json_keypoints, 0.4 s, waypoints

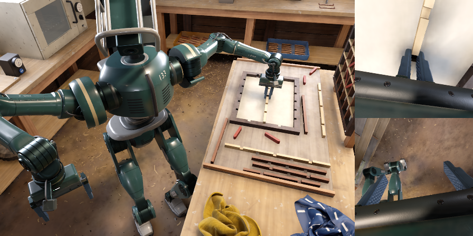R 370 -388 1071, 0 0 -100, 0 -100 0, 110. L 143 656 839, 2 -2 -100, -77 -64 0, 11. Base. Camera 871 -310 1715, -65 37 -67, 53 85 -5
{"right": {"points": [370.1, -387.4, 1190.7, 370.2, -322.5, 1070.7, 370.1, -452.5, 1070.8]}, "left": {"points": [140.9, 658.6, 958.8, 130.7, 646.2, 838.8, 154.7, 666.3, 838.8]}, "base": [0.0, 0.0, 0.000]}

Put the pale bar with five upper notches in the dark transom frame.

{"right": {"points": [370.1, -387.4, 1190.7, 370.2, -322.5, 1070.6, 370.1, -452.5, 1070.7]}, "left": {"points": [143.0, 656.0, 948.1, 135.5, 649.0, 828.1, 151.2, 662.1, 828.1]}, "base": [-0.1, 0.1, 0.000]}
